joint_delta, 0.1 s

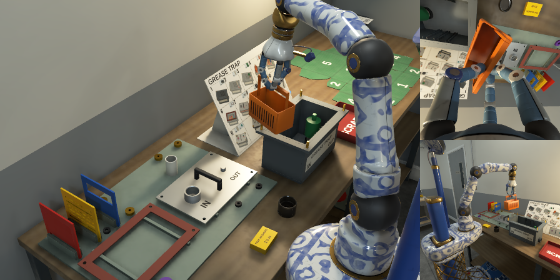R joints 40 16 13 75 4 88 -99, 471 -201 372, 8 11 -99, 32 94 13, 4, tips 0 -18 146, 6 3 146, -4 3 146. Torso joints 578. Base. Camera -134 870 1057, 50 -64 -59, -79 -61 -1

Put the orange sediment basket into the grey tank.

R550508494490490527351516t500522487i474486478m527484477 B500500500
